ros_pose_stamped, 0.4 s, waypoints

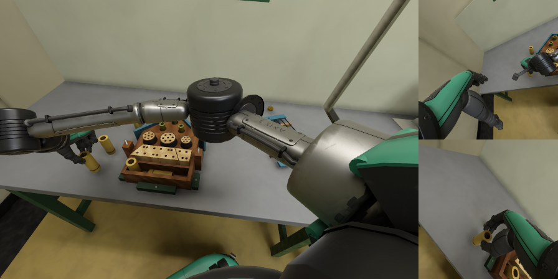R 532 132 99, 0 0 -100, 97 -24 0, 23, tips 15 29 124, 23 67 125, 6 67 125, -10 42 56, -22 42 51. L 410 331 396, 0 0 -100, -99 16 0, 96, tips 15 12 123, 21 -106 124, 4 -106 125, -13 -107 122, -28 -104 102. Base. Head -28 43. Camera 115 -39 504, 58 -34 -74, -46 -88 5
right_pose: {position: {x: 0.5325, y: 0.1318, z: 0.0995}, orientation: {x: -0.789, y: -0.615, z: -0.001, w: 0.002}}
right_gripper: {position: 0.0231}
right_thumb: {thumb_x: 0.0155, thumb_y: 0.0290, thumb_z: 0.1239}
right_index: {index_x: 0.0233, index_y: 0.0672, index_z: 0.1254}
right_middle: {middle_x: 0.0064, middle_y: 0.0671, middle_z: 0.1248}
right_ring: {ring_x: -0.0103, ring_y: 0.0421, ring_z: 0.0560}
right_little: {little_x: -0.0219, little_y: 0.0419, little_z: 0.0509}
left_pose: {position: {x: 0.4098, y: 0.3308, z: 0.3963}, orientation: {x: -0.647, y: 0.762, z: -0.001, w: 0.000}}
left_gripper: {position: 0.0960}
left_thumb: {thumb_x: 0.0151, thumb_y: 0.0120, thumb_z: 0.1231}
left_index: {index_x: 0.0211, index_y: -0.1057, index_z: 0.1242}
left_middle: {middle_x: 0.0040, middle_y: -0.1062, middle_z: 0.1253}
left_ring: {ring_x: -0.0125, ring_y: -0.1069, ring_z: 0.1215}
left_little: {little_x: -0.0281, little_y: -0.1044, little_z: 0.1022}
base: {forward: 0.0000, left: 0.0000, turn_left: 0.000}
head: {pan: -0.486, tilt: 0.750}

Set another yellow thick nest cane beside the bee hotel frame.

right_pose: {position: {x: 0.5185, y: 0.1053, z: 0.1895}, orientation: {x: -0.789, y: -0.615, z: 0.000, w: 0.001}}
right_gripper: {position: 0.0084}
right_thumb: {thumb_x: 0.0165, thumb_y: 0.0400, thumb_z: 0.1208}
right_index: {index_x: 0.0225, index_y: 0.0621, index_z: 0.1243}
right_middle: {middle_x: 0.0064, middle_y: 0.0622, middle_z: 0.1230}
right_ring: {ring_x: -0.0104, ring_y: 0.0432, ring_z: 0.0560}
right_little: {little_x: -0.0214, little_y: 0.0417, little_z: 0.0513}
left_pose: {position: {x: 0.4094, y: 0.3305, z: 0.3963}, orientation: {x: -0.647, y: 0.762, z: -0.001, w: 0.001}}
base: {forward: 0.0001, left: 0.0008, turn_left: 0.000}
